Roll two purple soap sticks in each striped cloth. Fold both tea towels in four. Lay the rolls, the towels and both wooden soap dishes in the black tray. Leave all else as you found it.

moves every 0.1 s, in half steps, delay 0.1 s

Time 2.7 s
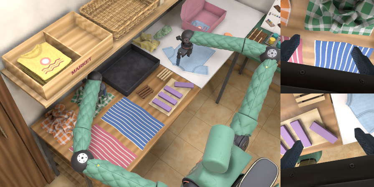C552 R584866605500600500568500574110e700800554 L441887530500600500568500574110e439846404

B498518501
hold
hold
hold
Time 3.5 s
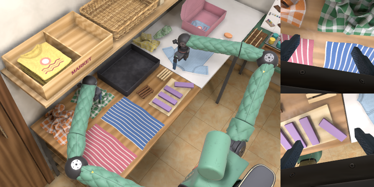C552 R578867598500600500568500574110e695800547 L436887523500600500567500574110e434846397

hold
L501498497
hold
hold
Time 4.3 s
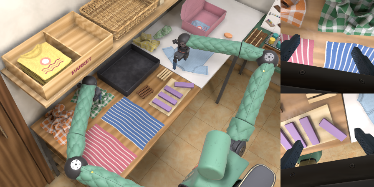C552 R578866598500600500568500574110e695799547 L436887523500600500568500574110e434845397

Re483484513 Le500496513
Re482480513 Le500494513
Re482478513 Le500492513
Re482476513 Le500490513
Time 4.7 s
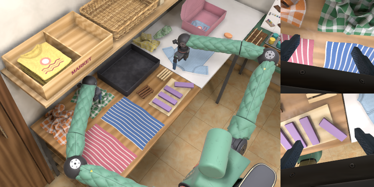C552 R578867598500600500568500574110e695796548 L436887523500600500568500574110e433843396

Re482474515 Le500488513
Re480472516 L501500497e500486513
Re480468516 L501500497e500486513
Re478468517 Le500486513
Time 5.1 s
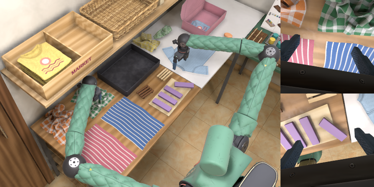C552 R578867598500600500568500574110e695791549 L436887523500600500567500574110e432839396

Re478468517 Le500484513
Re478468517 Le503484514
Re478468517 Le503486514
Re477466517 Le503486514
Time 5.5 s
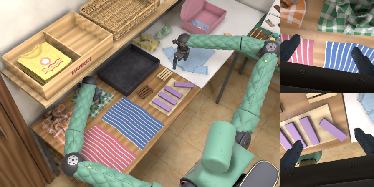C552 R578867598500600500568500574110e694785551 L436887523500600500568500574110e432834396

Re477466517 Le503484514
Re477466517 Le503484514
Re475466518 Le504484516
Re473464519 Le504484516
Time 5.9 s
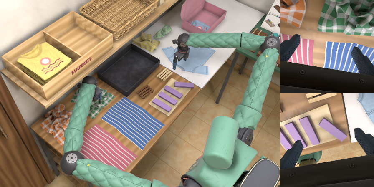C552 R578867598500600500568500574110e693778553 L436888523500600500568500574110e432829396

Re472464517 Le504482516
R501496497e472466517 Le506484515
Re472468517 Le506486515
Re472470517 Le506486517
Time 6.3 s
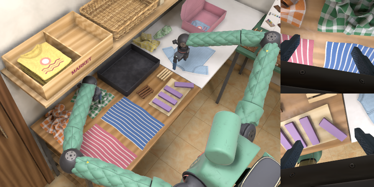C552 R578867598500600500568500574110e692771555 L436887523500600500568500574110e431824396

Re472470517 Le506486517
Re472470517 Le506488517
Re470470518 Le506486517
Re470470518 L499494498e506486517
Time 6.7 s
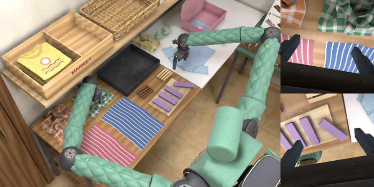C552 R578867598500600500568500574110e690765557 L436888523500600500568500574110e432820396

Re470470518 Le506486517
Re471476515 Le506490517
R501494497e473482514 Le506494517
Re474486512 Le506498517
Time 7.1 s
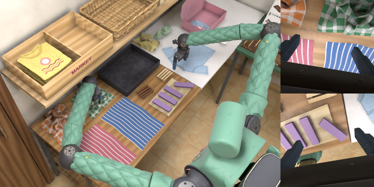C552 R578867598500600500568500574110e688759559 L436887523500600500568500574110e432816397

Re474488512 Le506498517
R500494496e474490512 Le506500517
Re476492511 L500494496
hold
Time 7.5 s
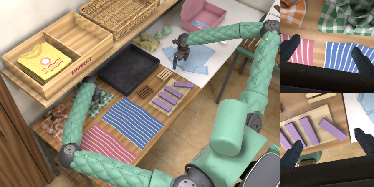C552 R578867598500600500568500574110e687756559 L436887523500600500568500574110e432814397

hold
hold
L501496497
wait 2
E494501
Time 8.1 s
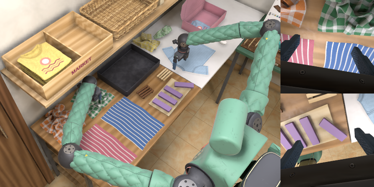C552 R578867598500600500568500574110e687755559 L436887523500600500568500574110e432813397

E473502
E443505
E417507
E409507
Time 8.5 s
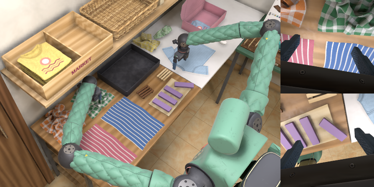C552 R578867598500600500568500574110e687755559 L436887523500600500568500574110e432813397

E424506
hold
hold
hold
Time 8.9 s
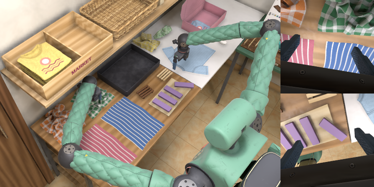C552 R578867598500600500568500574110e687755559 L436887523500600500568500574110e432813397

hold
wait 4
R503496497
R504496499
R507494501
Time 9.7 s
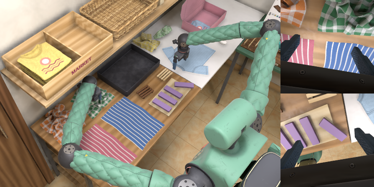C552 R578867598500600500568500574110e687755559 L436887523500600500568500574110e432813397

R510492501
R513492501
R516492504503502500500e486494503
R517492505
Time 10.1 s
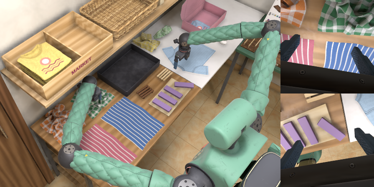C552 R580866599500600500568500574110e689756559 L436887523500600500568500574110e432813397

R520490505
R523490505501500499500e496498501
R527490507e494494500
R528490508501502499500e496494499
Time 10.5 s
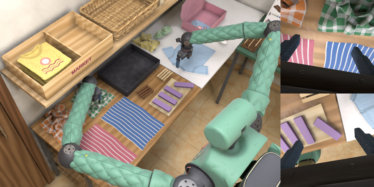C552 R584865601500600501568499573110e692756558 L436887523500600500568500574110e432813397

R530488510503502500500e503498497
R533488509e506500497
R535488509504502499500e506500497
R537490508e504500499
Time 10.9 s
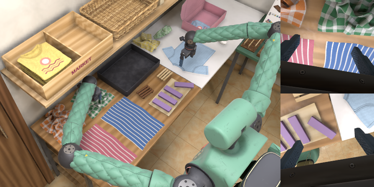C552 R591864603500600502569498573110e696755555 L436887523500600500568500574110e432813397

R538492509e506500497
R540490508e510500496
R543492508501502499500e510504496
R543492508e513504496
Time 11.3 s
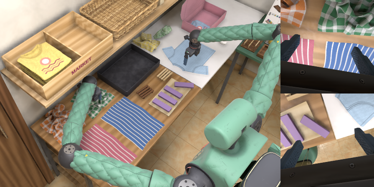C552 R598863605501600504569497572110e702756552 L436887523500600500568500574110e432813397

R544494507e513506496
R542494505e513506496
R544496504503502500500e513510496
R544498504
